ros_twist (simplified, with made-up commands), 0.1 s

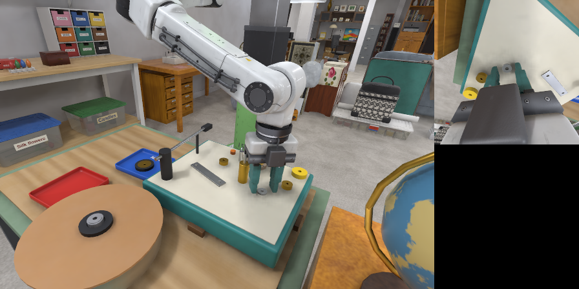R 600 438 890, 1 0 -100, 74 -68 0, 36. Base. Camera 981 618 1208, -67 -57 -47, -66 75 4

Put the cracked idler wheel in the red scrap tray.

twist: {linear: {x: -0.013, y: -0.005, z: 0.190}, angular: {x: -0.01, y: 0.04, z: 0.00}}
gripper: {position: 0.036}
cmd_vel: {linear: {x: 0.000, y: 0.000}, angular: {z: 0.00}}
